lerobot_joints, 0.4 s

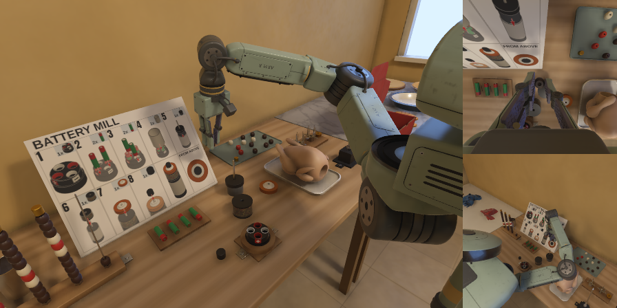R joints 50 106 -70 104 -77 101 -123, 712 36 170, 15 -1 -99, 1 -100 1, 18. Torso joints 578. Base. Camera 153 421 510, 67 -55 -50, -65 -75 -5
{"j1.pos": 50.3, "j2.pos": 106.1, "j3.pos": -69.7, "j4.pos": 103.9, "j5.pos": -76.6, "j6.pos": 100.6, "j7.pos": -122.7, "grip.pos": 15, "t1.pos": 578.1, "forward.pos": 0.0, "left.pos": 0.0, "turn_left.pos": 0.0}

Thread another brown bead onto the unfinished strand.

{"j1.pos": 37.5, "j2.pos": 111.0, "j3.pos": -70.3, "j4.pos": 100.9, "j5.pos": -73.5, "j6.pos": 100.7, "j7.pos": -111.9, "grip.pos": 12, "t1.pos": 578.1, "forward.pos": 0.1, "left.pos": 0.0, "turn_left.pos": 0.0}
